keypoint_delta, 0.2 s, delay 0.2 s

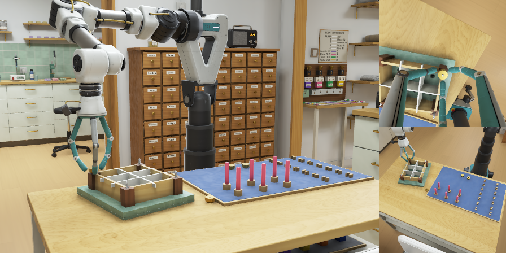R -271 303 1169, 0 100 0, -34 0 94, 38, tips 0 -25 199, 22 13 200, -22 13 200. Base. Camera 1145, 0 16 99, 100 0 0

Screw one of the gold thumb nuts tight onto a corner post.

R499501500498500507503500493t500505500i496498500m504497500 B500500500
